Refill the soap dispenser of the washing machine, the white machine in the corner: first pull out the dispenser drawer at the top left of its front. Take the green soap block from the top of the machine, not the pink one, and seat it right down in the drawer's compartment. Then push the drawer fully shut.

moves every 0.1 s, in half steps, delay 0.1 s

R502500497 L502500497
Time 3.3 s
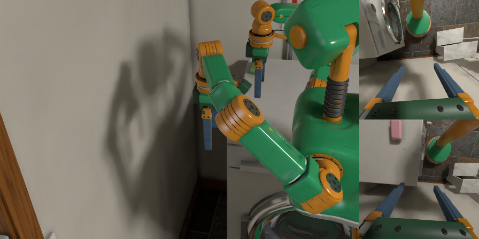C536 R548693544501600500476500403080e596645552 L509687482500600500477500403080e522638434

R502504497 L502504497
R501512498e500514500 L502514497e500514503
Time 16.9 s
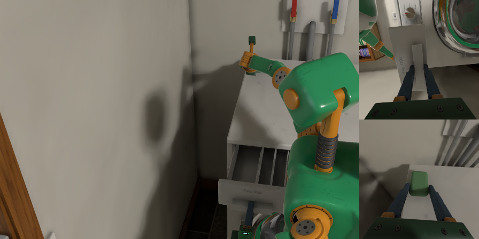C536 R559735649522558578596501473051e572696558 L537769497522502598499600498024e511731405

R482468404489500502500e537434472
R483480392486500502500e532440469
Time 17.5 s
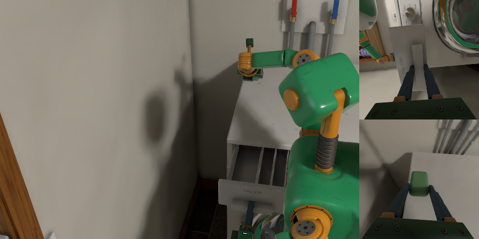C536 R553727618520566572596501473051e583677549 L537769497522502598499600498024e511731405

R482490391483500503500e516496494
R482490391486500502500e508500499
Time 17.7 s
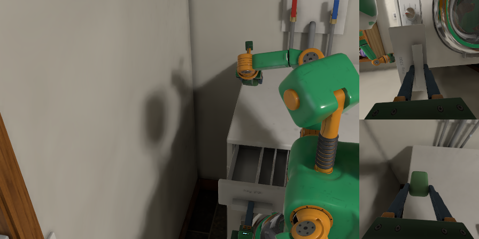C536 R551726610519569569596501473051e586675548 L537769497522502598499600498024e511732405

R482492391486500502500e501494496
R482494391483500503500
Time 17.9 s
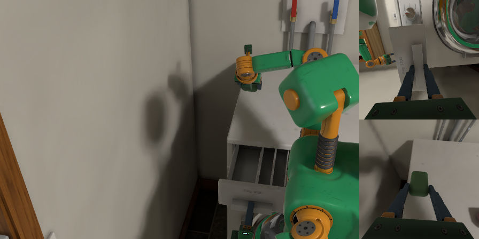C536 R549725596518573566596501474051e588675547 L537769497522502598499600498024e511732405

R483496390483498503500e487490494
R483498390483498503500e484490491
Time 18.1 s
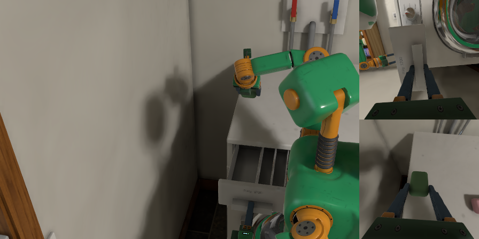C536 R547724588517576563596500474051e588673546 L537769497522502598499600498024e511732405

R482502391483500503500e476484485
R481506388483500503500e469488488
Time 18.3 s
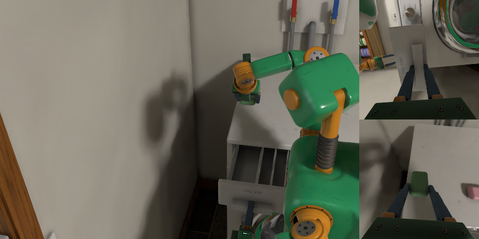C536 R545724576515578560597501475051e586672545 L537769497522502598499600498024e511732405

R481510388482498504500e466490488
R483516390482498504500e461494489
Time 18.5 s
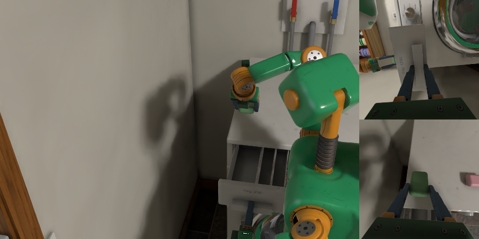C536 R542724565514581557597501474051e583670543 L537769497522502598499600498024e511732405

R484524391483500503500e450500494
R485534394483500503500e441508500
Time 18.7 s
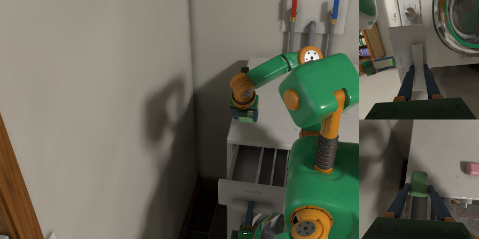C536 R540726551512584552597501475051e580669542 L537769497522502598499600498024e511732405

R483542400482500502500e437514499
R485546411483500503500e436518496
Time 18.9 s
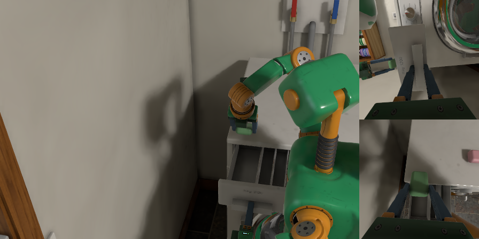C536 R537730541511587549597501475051e574669541 L537769497522502598499600498024e511732405

R488546423486500502500e443520497
R495534445489498502500e458518497
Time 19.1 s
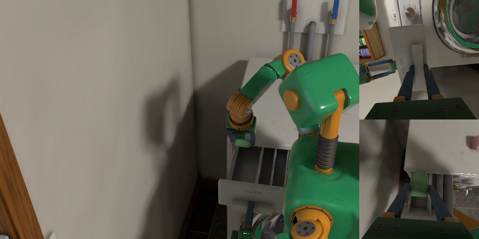C536 R536735532510589545597501475051e567671540 L537769497522502598498600498024e511732405

R498522464e473514500
R501510481
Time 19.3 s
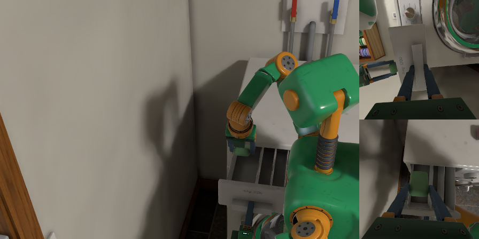C536 R535738528510590543597501476051e562672540 L537769497522502598498600498024e511732405

R501504491
hold
